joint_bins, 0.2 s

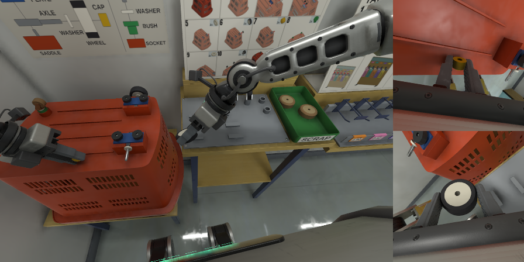R joints 104 40 -125 115 -65 28 0, 377 -39 870, -2 61 -79, 80 -47 -38, 59. L joints 77 78 -95 113 -77 57 -152, 376 265 840, 6 -45 -89, -1 -89 45, 20. Torso joints 370. Base. Head -11 53. Camera 112 -15 1235, 59 -11 -80, -19 -98 0

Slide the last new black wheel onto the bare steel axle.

141 105 123 128 132 132 172 114 128 128 128 128 128 128 128 0 128 128 128 128 128 128
